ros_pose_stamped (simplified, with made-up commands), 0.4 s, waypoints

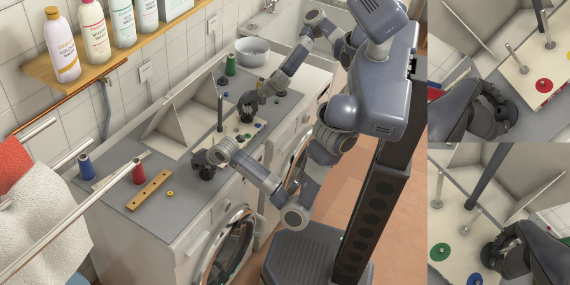R 451 -160 54, 0 -1 -100, 100 -6 0, 15, tips 15 33 124, 24 62 125, 6 63 125, -10 43 56, -22 41 51. L 497 176 34, 0 -1 -100, -91 40 0, 32, tips 15 -23 125, 24 -70 125, 6 -70 126, -9 -40 66, -21 -39 60. Base. Camera 68 1162 1229, 27 -66 -70, -93 -38 0
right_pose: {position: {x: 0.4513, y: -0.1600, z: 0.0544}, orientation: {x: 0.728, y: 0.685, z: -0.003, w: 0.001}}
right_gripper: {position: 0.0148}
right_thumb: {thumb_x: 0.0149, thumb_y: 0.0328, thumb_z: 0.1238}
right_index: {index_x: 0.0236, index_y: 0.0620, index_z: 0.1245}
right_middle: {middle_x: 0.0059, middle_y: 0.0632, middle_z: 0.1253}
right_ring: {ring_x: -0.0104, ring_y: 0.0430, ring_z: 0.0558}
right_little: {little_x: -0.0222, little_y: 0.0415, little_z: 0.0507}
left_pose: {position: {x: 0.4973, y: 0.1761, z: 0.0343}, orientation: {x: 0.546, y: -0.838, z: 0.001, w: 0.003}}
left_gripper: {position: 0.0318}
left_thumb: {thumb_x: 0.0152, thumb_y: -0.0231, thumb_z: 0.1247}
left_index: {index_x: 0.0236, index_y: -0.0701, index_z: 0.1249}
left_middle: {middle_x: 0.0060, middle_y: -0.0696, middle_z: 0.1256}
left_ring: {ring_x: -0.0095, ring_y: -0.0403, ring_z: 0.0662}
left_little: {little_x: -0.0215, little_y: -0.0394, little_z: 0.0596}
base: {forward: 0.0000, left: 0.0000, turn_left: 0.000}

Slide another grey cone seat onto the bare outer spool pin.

right_pose: {position: {x: 0.4514, y: -0.1605, z: 0.0549}, orientation: {x: 0.737, y: 0.676, z: -0.003, w: 0.001}}
right_gripper: {position: 0.0146}
right_thumb: {thumb_x: 0.0147, thumb_y: 0.0316, thumb_z: 0.1238}
right_index: {index_x: 0.0236, index_y: 0.0629, index_z: 0.1245}
right_middle: {middle_x: 0.0058, middle_y: 0.0642, middle_z: 0.1253}
right_ring: {ring_x: -0.0108, ring_y: 0.0426, ring_z: 0.0556}
right_little: {little_x: -0.0219, little_y: 0.0414, little_z: 0.0507}
left_pose: {position: {x: 0.4974, y: 0.1756, z: 0.0327}, orientation: {x: 0.546, y: -0.838, z: 0.002, w: 0.003}}
left_gripper: {position: 0.0011}
left_thumb: {thumb_x: 0.0152, thumb_y: -0.0361, thumb_z: 0.1247}
left_index: {index_x: 0.0236, index_y: -0.0576, index_z: 0.1253}
left_middle: {middle_x: 0.0060, middle_y: -0.0575, middle_z: 0.1256}
left_ring: {ring_x: -0.0095, ring_y: -0.0403, ring_z: 0.0663}
left_little: {little_x: -0.0213, little_y: -0.0394, little_z: 0.0597}
base: {forward: -0.0001, left: 0.0000, turn_left: 0.000}
